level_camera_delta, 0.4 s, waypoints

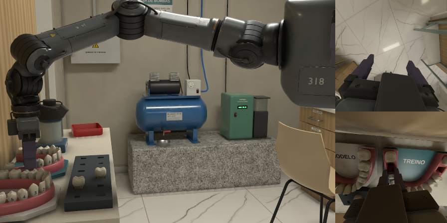R -354 283 863, 0 100 0, -44 0 90, 19. L 345 14 606, 0 100 0, -91 0 41, 94. Base. Camera 333, 0 17 99, 100 0 0

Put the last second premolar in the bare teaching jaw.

R500501501500500500511 L500500500 B500500500
